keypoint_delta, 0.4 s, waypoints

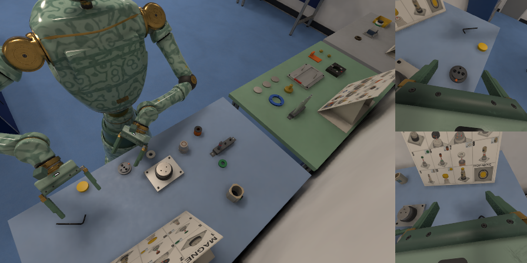R -301 685 182, 61 57 -56, -67 0 -74, 110. L -220 780 386, -39 56 -73, -88 2 48, 104. Base. Camera 855, 9 82 56, 99 -10 0

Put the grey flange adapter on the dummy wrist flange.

R500500500 L489559482521497488475500512 B500500500
